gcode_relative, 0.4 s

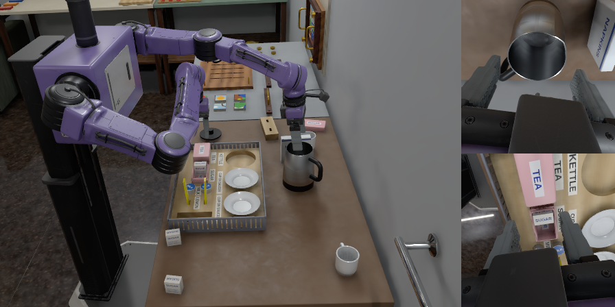R 327 71 157, 1 0 -100, 99 14 1, 55. L 666 31 178, 13 -1 -99, 9 100 0, 94. Base. Camera 651 -1191 937, -14 82 -56, 99 13 -5

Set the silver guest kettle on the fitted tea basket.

T1 G91 G1 X-2.4 Y-90.2 Z-1.4 A0.1 B0.2 C2.0 S55.7
T2 G91 G1 X0.7 Y0.3 Z-0.1
